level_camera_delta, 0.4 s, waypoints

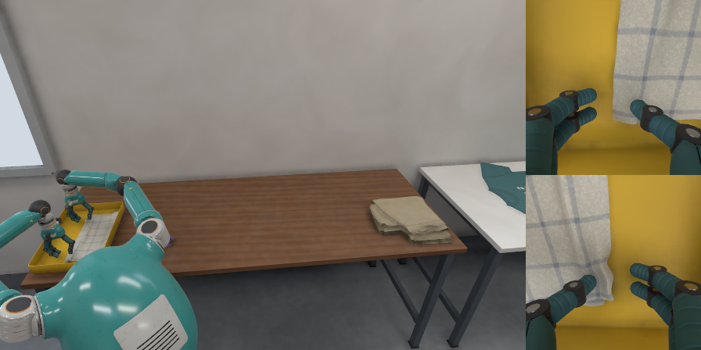R -879 1044 1316, 8 100 1, -99 8 -10, 37, tips 0 -27 145, 12 26 147, -12 27 147. L -857 1042 1077, 8 100 2, 99 -8 11, 36, tips 0 27 145, 12 -26 147, -12 -26 146. Base. Camera 1877, 0 52 85, 100 0 0

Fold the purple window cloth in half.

R510405500499516505501t500500500i500500500m500500500 L488406482500515507501t500500500i500500500m500500500 B500500500
